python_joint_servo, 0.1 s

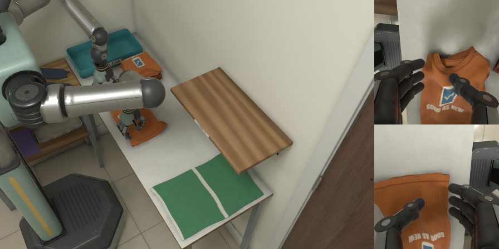R joints 90 24 -124 112 -58 -13 -6, 407 -114 829, 0 0 -100, -100 -1 0, 40, tips 0 -29 145, 23 28 146, 0 28 146, -23 28 147. L joints 84 38 -116 113 -64 -16 -16, 412 179 829, 0 0 -100, 100 2 0, 41, tips 0 30 145, 23 -28 147, 0 -29 147, -23 -28 147. Torso joints 795. Base. Camera 80 -1090 2130, 33 53 -78, 85 -52 1
right.servo_j([1.567, 0.419, -2.163, 1.956, -1.012, -0.222, -0.100])
right.gripper.move(0.040)
right.move_thumb(0.000, -0.029, 0.145)
right.move_index(0.023, 0.028, 0.146)
right.move_middle(0.000, 0.028, 0.146)
right.move_ring(-0.023, 0.028, 0.147)
left.servo_j([1.459, 0.661, -2.019, 1.977, -1.123, -0.282, -0.284])
left.gripper.move(0.041)
left.move_thumb(0.000, 0.030, 0.145)
left.move_index(0.023, -0.028, 0.147)
left.move_middle(0.000, -0.029, 0.147)
left.move_ring(-0.023, -0.028, 0.147)
torso.move(0.795)
base.move(0.000, 0.000, 0.000)

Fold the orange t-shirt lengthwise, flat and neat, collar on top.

right.servo_j([1.550, 0.403, -2.189, 1.926, -0.978, -0.231, -0.116])
right.move_thumb(0.000, -0.030, 0.145)
left.servo_j([1.432, 0.652, -2.029, 1.948, -1.096, -0.299, -0.306])
left.gripper.move(0.040)
left.move_index(0.023, -0.027, 0.147)
left.move_middle(0.000, -0.028, 0.147)
left.move_ring(-0.023, -0.027, 0.147)
torso.move(0.794)
